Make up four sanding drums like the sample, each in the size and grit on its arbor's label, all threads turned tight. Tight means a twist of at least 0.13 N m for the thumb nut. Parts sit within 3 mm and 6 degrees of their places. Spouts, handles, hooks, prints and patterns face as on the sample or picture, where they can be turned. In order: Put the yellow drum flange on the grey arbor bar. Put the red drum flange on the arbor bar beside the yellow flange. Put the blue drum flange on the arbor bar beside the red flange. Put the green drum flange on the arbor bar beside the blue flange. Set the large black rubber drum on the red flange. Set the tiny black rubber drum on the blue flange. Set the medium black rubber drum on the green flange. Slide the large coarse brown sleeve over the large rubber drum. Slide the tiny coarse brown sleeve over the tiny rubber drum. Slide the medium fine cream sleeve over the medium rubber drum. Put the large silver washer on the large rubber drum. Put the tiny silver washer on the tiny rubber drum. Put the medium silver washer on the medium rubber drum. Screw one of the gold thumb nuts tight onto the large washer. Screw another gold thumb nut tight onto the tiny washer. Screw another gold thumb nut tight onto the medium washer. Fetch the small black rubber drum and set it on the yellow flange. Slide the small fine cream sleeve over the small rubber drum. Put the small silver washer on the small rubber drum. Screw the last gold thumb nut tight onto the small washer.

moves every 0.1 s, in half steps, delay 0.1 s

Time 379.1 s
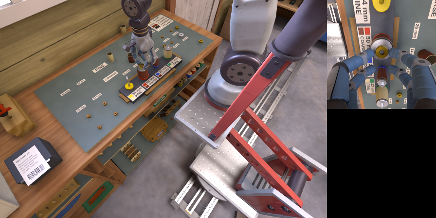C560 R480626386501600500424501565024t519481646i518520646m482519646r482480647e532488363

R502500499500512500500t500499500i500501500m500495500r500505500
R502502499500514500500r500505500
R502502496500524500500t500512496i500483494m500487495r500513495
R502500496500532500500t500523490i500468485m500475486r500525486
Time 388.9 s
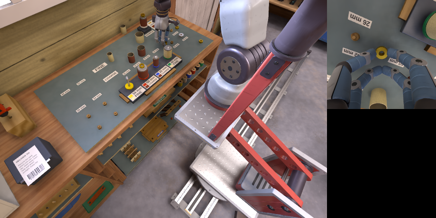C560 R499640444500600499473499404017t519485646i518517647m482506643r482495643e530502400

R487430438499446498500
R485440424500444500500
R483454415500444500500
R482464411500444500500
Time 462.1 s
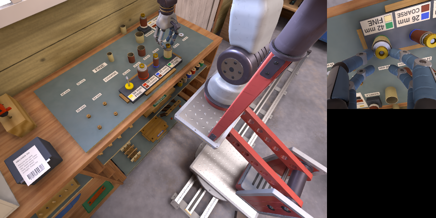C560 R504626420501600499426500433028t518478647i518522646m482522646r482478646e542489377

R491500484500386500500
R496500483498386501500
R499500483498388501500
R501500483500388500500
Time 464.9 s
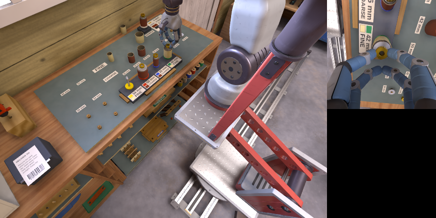C560 R510626420500600499421501561018t518484647i518518646m482507643r482493643e544488377

R508500485499614498500t500507497i500491497m500501500
R504500483499614498500i500492497m500502500r500498501
R503500482502616499500i500491497r500499501
R500500482502616499500t500509497i500490497m500499500r500501500
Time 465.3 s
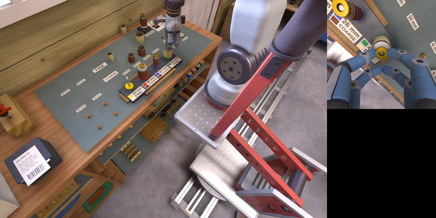C560 R511626417500600499492501600018t518484647i518518646m482509643r482492643e546487375

R494500484500614500500t500510497i500487496m500496499r500504499
R490500485500614500500t500510496i499486495r500504498
R488500486500616500500i499488496
R487500490500616500500t500508497i499490497m500500499r500500499
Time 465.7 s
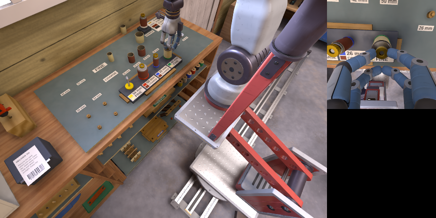C560 R510626413501600499569500572017t518484647i518518646m482507643r482494643e546487373

R484500493500614500500t500507497i499491497m500501500r500498500
R483500496500614500500i499492497m500502501r500498501
R482500500500616500500i499491497m500501501r500499501
R483500504500616500500t501509497i499488496m500498500r500502500
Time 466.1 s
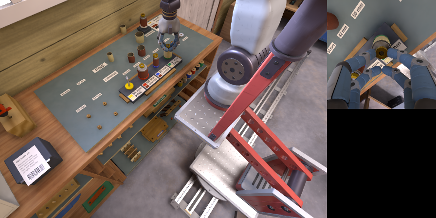C560 R507626412501600499600499497018t518484647i518518646m482508643r482492643e544487373

R484500506500606500500t501510497i499488496m500497499r500504499
R491500505500568500500i499487496
R497500503500526500500t500509497i499489496m500499499r500501499
Rt500507497i499491497m500501500r500498500
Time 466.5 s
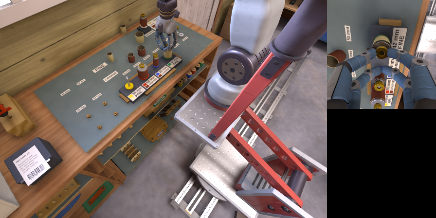C560 R504626413501600499580499440018t519484647i518518646m482507643r482494643e542488374

R502500499500500500500t500506498i499493498m500503501r500496501
Rt500504498i499495498r500497501
R500500500500498500500t500502499i500498499m500501500r500501500
R500500500500496500500t500501500i500501500m500498499
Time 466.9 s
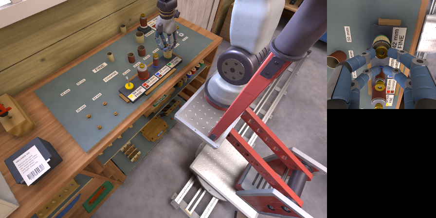C560 R504626413501600499580499440019t519483647i518518646m482510644r482491644e542487374

R502500499500494500500t500499500m500499499r500502499
R502500499500490500500i500501500r500500499
R503500497500482500500t500499500i500501500m500501500r500499500
R503500497500470500500t500498500i500503500m500503501r500496501
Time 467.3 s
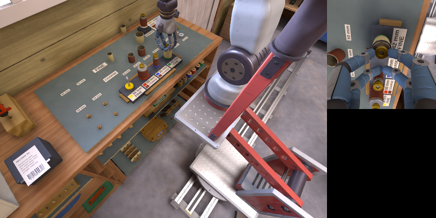C560 R504626413501600499583499445022t519482647i518520646m482508643r482492643e543487373

R509500495500438500500t500495500i500505500m500509502r500491502
R515500495500406500500i500504500m500510502r500489502
R519500497500390500500i500501500m500509502r500490502
R517500501500388500500i500499500m500506502r500493502
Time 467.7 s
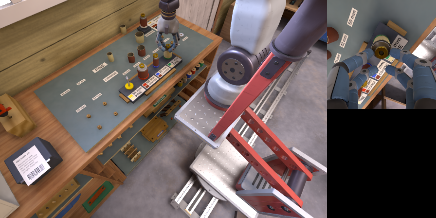C560 R507626412501600499600499494030t519477647i518524647m482517645r482484645e544487373

R517500504500388500500t500500499m500504501
R516500510500386500500
R515500511500386500500
R512500514500386500500
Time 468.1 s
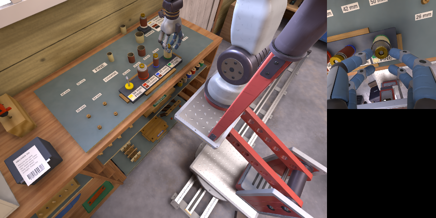C560 R510626413501600499572500569029t519477646i518523646m482521646r482479646e545487373

R509500516500386500500r500499500
R504500517500386500500
R501500517500388500500
R497500518500388500500
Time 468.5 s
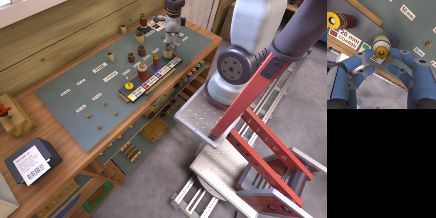C560 R512626417500600500498500600029t519477646i518522646m482522646r482478646e546487374

R493500516500386500500
R490500513500386500500
R489500512500386500500
R485502510499386498500
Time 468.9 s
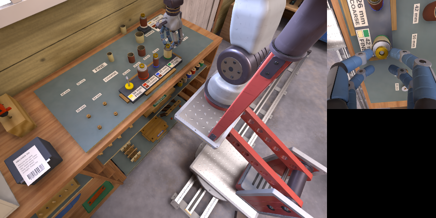C560 R510626420500600500425501566029t519477646i518522646m482522646r482478646e545488376

R484500506500386500500
R481500503500386500500
R483500499500388500500
R482502497500388500500
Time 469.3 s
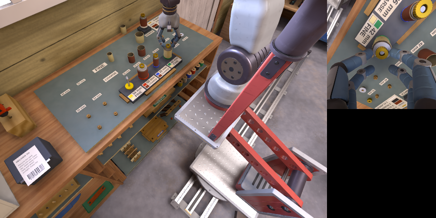C560 R506627421501600499402501479029t519477646i518522646m482522646r482478646e542489378

R485500492498386501500
R485500489498386501500
R488500486500386500500
R493500485500386500500
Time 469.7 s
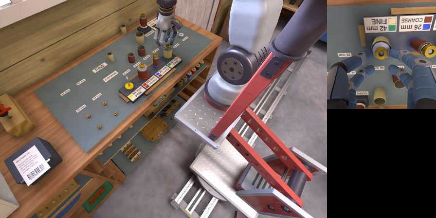C560 R503627419500600499441499419029t519477646i518522646m482522646r482478646e541489377

R496500483500388500500
R499500483500388500500
R501500483500386500500
R505500485498394501500
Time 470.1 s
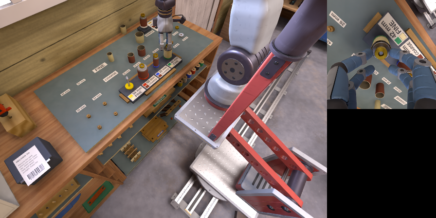C560 R503627416501600499520499402029t519477646i518522646m482522646r482478646e541488376

R505498490498432501500
hold
hold
hold
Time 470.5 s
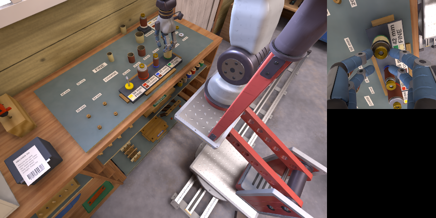C560 R503626414501600499557499418029t519477646i518522646m482522646r482478646e542488374

R498500501500506500500t500502500i500497500m500498500r500503500
R498500501500512500500t500504500i500495500m500496500r500504500
R498500501500514500500r500504500
R498500501500520500500t500504500i500495500m500496500r500504500
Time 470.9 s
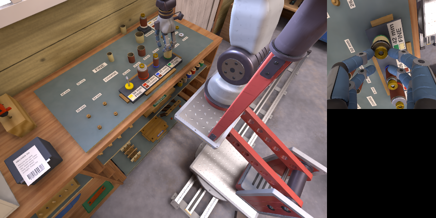C560 R503626414501600499552499415024t519480646i518519646m482519646r482480646e542488374

R497502508500554500500t500499500i500499500m500499500r500501500
R496502514502592499500t500504498i500493497m500494498r500506498
R497500518502612499500t500510496i500486494m500487495r500513495
R503500519500614500500t500513496i500481492m500483493r500518493
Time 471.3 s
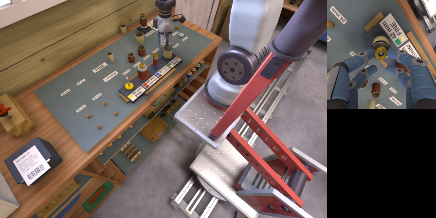C560 R503627416501600499507499400020t519481646i518517646m482515645r482485645e541488375

R506500519500614500500t500512496
R509498516500614500500t500512496i500480492m500492497
R512500514500614500500
R515500511500614500500
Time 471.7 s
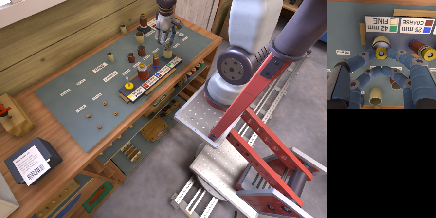C560 R504627420500600499431499428017t519484646i518517646m482506642r482494642e541489377

R518500509502614499500
R520498504502614499500
R518500500500614500500
R520500496500616500500
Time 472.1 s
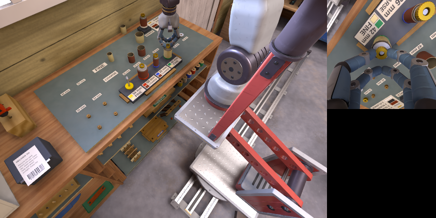C560 R507627421500600500400500503017t519484646i518517646m482506642r482494642e543489378

R518500493499616498500
R515500490499614498500
R514500486500614500500
R511500482500614500500
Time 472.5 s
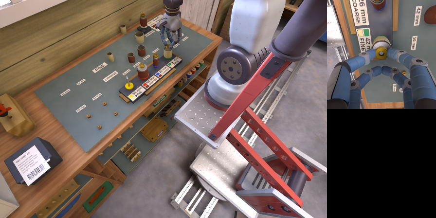C560 R510627420501600499436501576017t519484646i518517646m482506642r482494642e544488377

R506500482500614500500
R503500482500614500500
R500498482500614500500
R496498483499614498500
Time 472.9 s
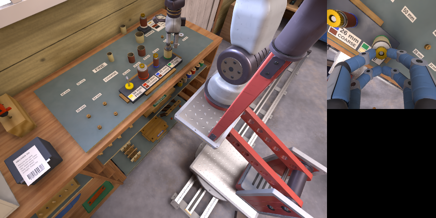C560 R512627416500600499514501599017t519484646i518517646m482506642r482494642e546487374

R491500484499614498500
R487500485500614500500
R486500486500616500500i500481492r500506497
R484500490500616500500
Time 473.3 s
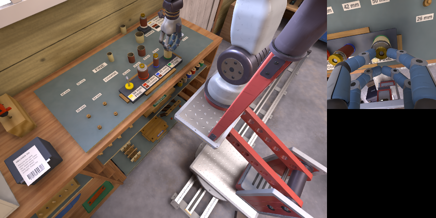C560 R510627413501600499583500556017t519484646i518517646m482506642r482494642e545487373

R482500494500614500500
R482500500500614500500
R481500503500614500500
R484500506500608500500
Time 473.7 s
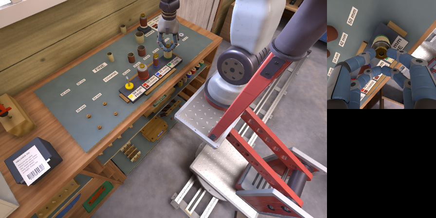C560 R506627412500600499597499476017t519484646i518517646m482506642r482494642e544487373

R490500503500568500500
R496500501500526500500
hold
hold
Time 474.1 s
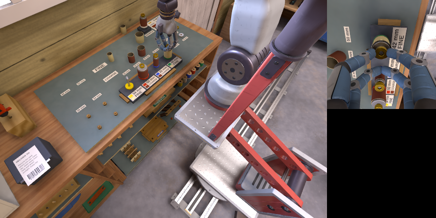C560 R504627413500600499579499439017t519484646i518517646m482506642r482494642e542488374

R499498498500496500500t500508497i500486495m500495498r500505498
Rt500503499i500495498m500498499r500502499
R500500500500492500500t500499500i500501500m500501500r500499500
R502500499500488500500
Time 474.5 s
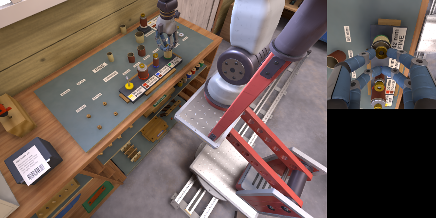C560 R504627413500600499580499440019t519483646i518517646m482506642r482493642e542488374

R503500497500482500500t500499500m500501500r500499500
R503500497500470500500t500499500i500500499m500501500r500499500
R509500495500434500500t500497500i500503500m500503500r500497500
R515500495500400500500t500496500i500504500m500503500r500497500
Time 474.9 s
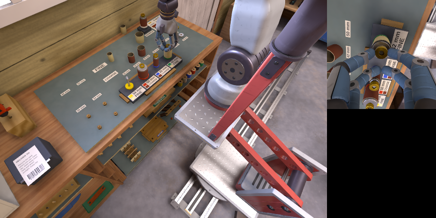C560 R505627413500600499590499457022t519481646i518519646m482508643r482492643e543487373

R519500497500384500500t500498500m500503500r500497500
R518500503500382500500i500501500m500506502r500494502
R518498506500380500500m500509503r500492503
R516500510500380500500m500509503r500491503
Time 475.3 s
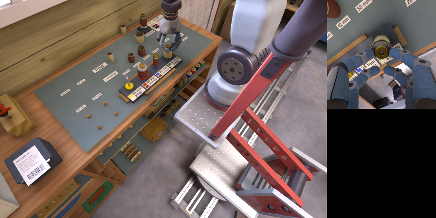C560 R509627412501600499592500538028t519479646i518522646m482513643r482487644e544487373

R513500512500380500500t500499500m500507502r500493502
R511500517500380500500
R507500518500380500500m500503501r500497501
R503500519500380500500
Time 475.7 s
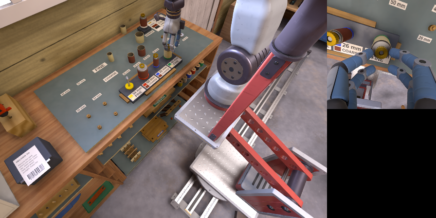C560 R511627415501600499530500596028t519478646i518522646m482521646r482479646e546487373

R500500518500380500500
R497500518500380500500
R490500516500380500500
R488500513500388500500
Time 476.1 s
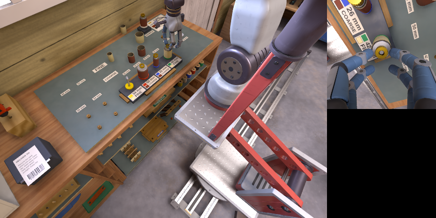C560 R511627419501600500446501584029t519478646i518522646m482522646r482478647e545487376

R491500508500428500500
hold
hold
R502500499500500500500
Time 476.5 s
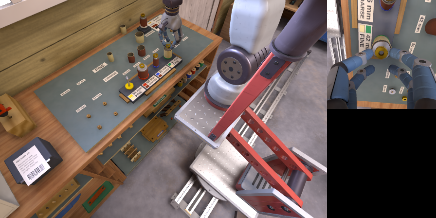C560 R510627421500600499416501554029t519478646i518522646m482522646r482478647e544488377

hold
R500500500
Rt500501500i500499500m500498500r500502500
R500500500500506500500t500505500i500495500m500495500r500505500
R502500499500512500500t500508500i500492500m500492500r500509500
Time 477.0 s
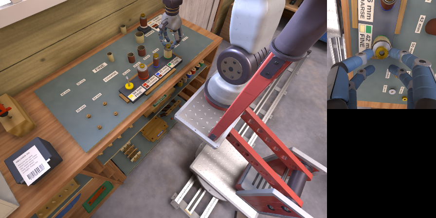C560 R510627420500600499416501554028t519478646i518522646m482521647r482479647e544488377

R502500499500512500500i500496500m500495500r500505500
R502500499500510500500t500502500i500501500m500495500r500505500
R502500499500512500500t500505498i500492497m500494497r500507497
R502500499500516500500t500515493i500476490m500479490r500521490
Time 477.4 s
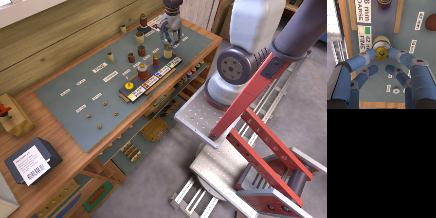C560 R510627420500600499421501561020t519483647i518519647m482514647r482486647e544488377

R503500497500532500500t500525487i500464480m500468481r500532481
R506500495500546500500t500527485i500461477m500471481r500529481
R506498492500554500500t500527485m500473483
R503498492500556500500t500527486
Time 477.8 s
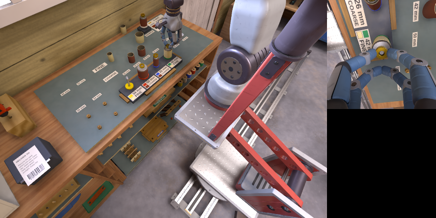C560 R511627419500600500439501579016t519485646i518517646m482505642r482495642e545488376

R504498492500556500500
R503498492500556500500
R503498492500556500500
R501498492500554500500
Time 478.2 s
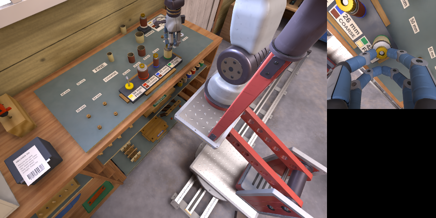C560 R512627418501600500476501597016t518485646i518517646m482505642r482495642e545487375

R501498492498548501500
R500498494498540501500
R500498497500528500500
R500498497500518500500
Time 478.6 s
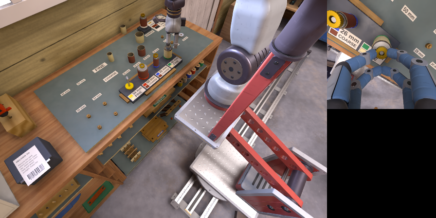C560 R512627416501600499508501600016t518485646i518517646m482505642r482495642e546487374

R500500500500496500500
hold
hold
hold
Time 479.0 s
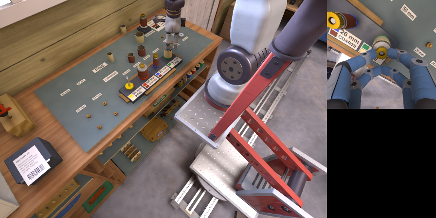C560 R512627416501600499507501600016t518485646i518517646m482505642r482495642e545487374

hold
Rt501518492i499473487m500482490r500518490
Rt500504498i500493498m500495498r500505498
Rt500499500i500500501m500501500r500499500
Ri500501500
Rt500499500
Ri500500499m500500499r500500499
Rt500497500i500503500m500503500r500497500
